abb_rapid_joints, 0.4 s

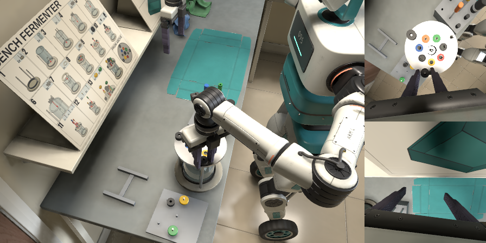R joints 103 37 -97 76 -80 94 -119, 550 -240 232, 0 0 -100, -39 -92 0, 128. L joints 102 60 -98 106 -83 91 165, 441 304 191, -1 0 -100, -87 -49 1, 36. Torso joints 385. Base. Camera 501 791 973, 1 -63 -77, -100 -2 0
T_ROB_R: MoveAbsJ [103.2,36.9,-96.6,75.7,-80.0,93.8,-118.5], vmax, fine, tool0;
T_ROB_R: g_MoveTo 128.0;
T_ROB_L: MoveAbsJ [102.4,60.4,-98.3,105.7,-83.1,91.2,164.5], vmax, fine, tool0;
T_ROB_L: g_MoveTo 35.7;
Set_torso [384.8];
Set_base [0.0,0.0,0.0];

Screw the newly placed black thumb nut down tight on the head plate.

T_ROB_R: MoveAbsJ [103.3,37.0,-96.6,75.8,-80.0,93.8,-118.5], vmax, fine, tool0;
T_ROB_L: MoveAbsJ [102.5,60.4,-98.3,105.9,-83.2,91.2,164.3], vmax, fine, tool0;
T_ROB_L: g_MoveTo 11.7;
Set_base [-0.1,0.2,0.0];
